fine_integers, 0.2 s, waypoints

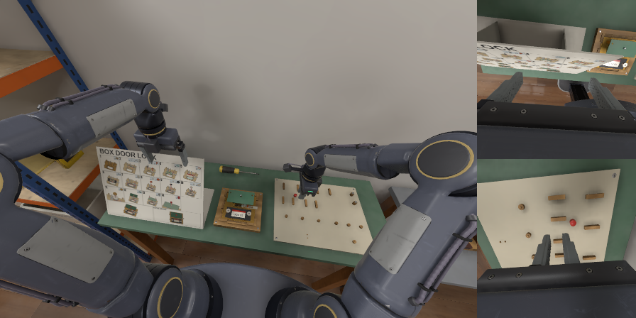R 469 -189 951, 0 0 -100, 100 -1 0, 19. L 404 299 1152, 0 0 -100, 0 -100 0, 110. Base. Camera 51 12 1590, 66 10 -74, 14 -99 0
46885,-18899,95088,-22265,-22139,4,1886,40382,29886,115209,31401,-3,-29,11000,0,0,0

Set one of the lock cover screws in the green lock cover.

47717,-24634,95123,-22179,-22223,82,1886,40382,29895,115209,31411,-2,-15,11000,47,43,10
